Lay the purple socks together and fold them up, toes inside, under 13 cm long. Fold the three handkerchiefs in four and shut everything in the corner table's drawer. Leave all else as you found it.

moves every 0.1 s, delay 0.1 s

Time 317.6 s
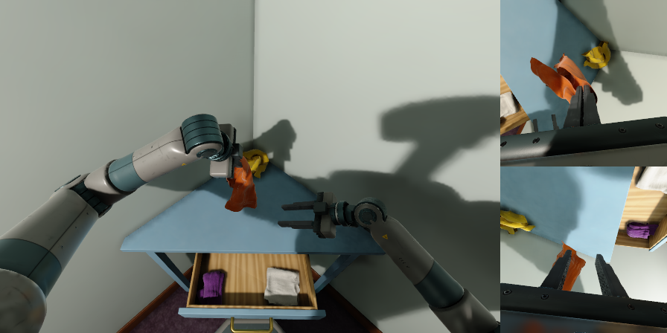C548 R526664344423557529471509405049e621638252 L493626369522584549505449586002e402605326 E500549

hold
hold
hold
L499499499500500500500
hold
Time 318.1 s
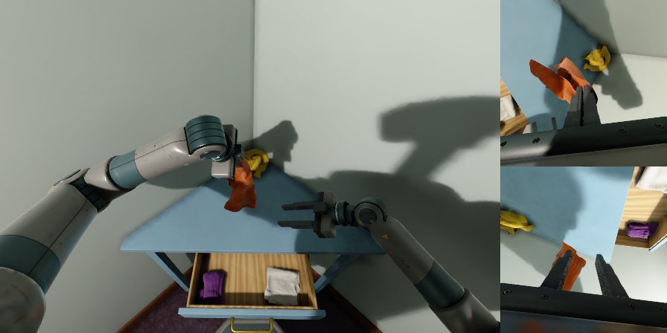C548 R526664344423557529471509405049e621638252 L492626370521584550505448585002e402604327 E500549

hold
hold
hold
hold
hold
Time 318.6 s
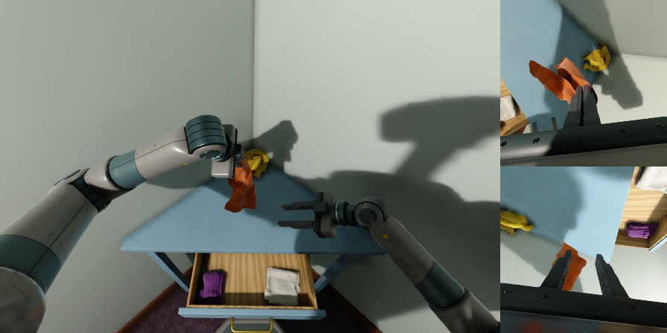C548 R526664344423557529471509405049e621638252 L492626370521584549505449586002e402604327 E500549

Le503505498
Le509515494
L500500498e515525489
Le520531486
Le519527488
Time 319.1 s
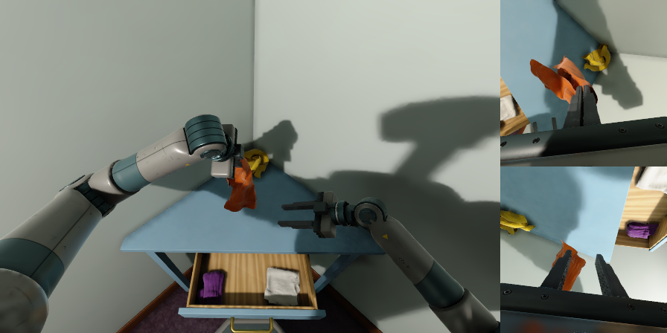C548 R527664344423557529471509405049e621638252 L493626369521584549506449586002e406610324 E500549

hold
hold
hold
hold
L500499499500502500500
L501499499500504500500e492492503
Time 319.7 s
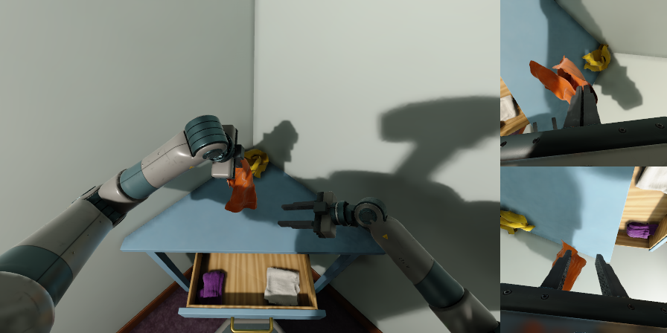C548 R526664344423557529471509405049e621638252 L492626369521584549505449586002e409615322 E500549

L502499498500507500500e485484505
Re497502499 L503499498500511501500e478476508
L504499497500515501500e475473508
L506500496500519501500e476476505
R500500500500499500500 L507500496500522501500
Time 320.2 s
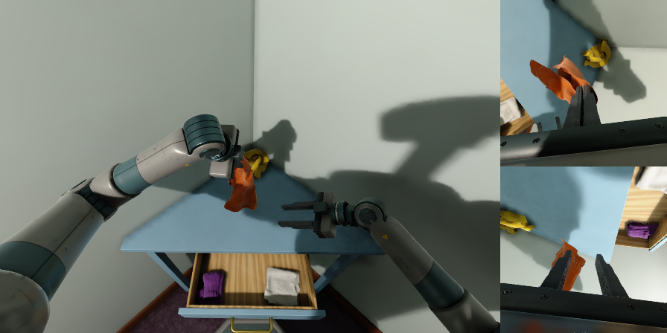C548 R526664344423557528471509405049e620639252 L494626369525585547517448584002e402607325 E500549

R500500501 L508500496500524501500
R500502503500498500500 L509500495500525501500
R501503505500497500500 L509500496501525501500
R501505507499496499500 L509500496501525501500
R502506509499495499500 L509500496501526501500
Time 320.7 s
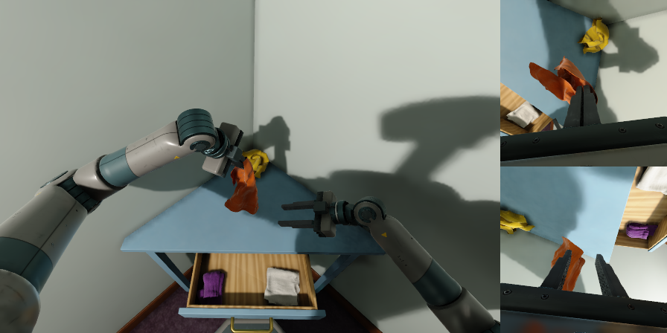C548 R527665345423557527473509404049e620638254 L497627368537585537543449574002e396602325 E500549

R502507511499494499500 L509500496501526501500
R503508512499493499500 L509499496501526500500
R503508513499493498500 L509499495501525500500
R503509513499493498500 L509499495501525500500
R502509513498493498500 L508500495501524501500
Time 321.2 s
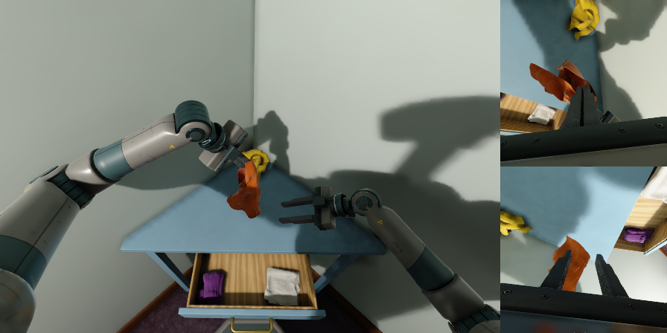C548 R528668349422559519482507402049e619637262 L501627367547585523566449554002e394599326 E500549

R502509514499493498500 L508500496501523501500
R502508512499493498500 L507500496501520501500
R502507511499494498500 L507500497501517500500
R502505508499495499500 L505499497501513500500
R502504505 L503499498501509500500
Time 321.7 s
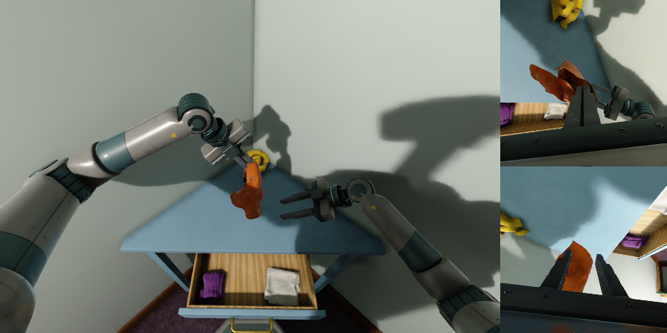C548 R529672354421561511491506401049e617636270 L504628365551585511579449533002e395596328 E500549

R501502502 L501499498501506500500
hold
hold
hold
hold
